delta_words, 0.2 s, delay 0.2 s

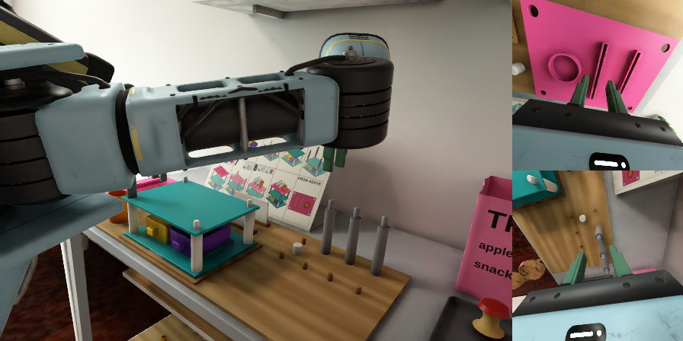R 176 192 707, 0 100 -1, 64 1 77, 43. L -286 343 1021, 0 100 0, -77 0 64, 32. Base. Camera 417, 1 29 96, 100 -5 0

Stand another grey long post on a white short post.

R right 4 down 59 tipaway 0 L right 0 B500500500
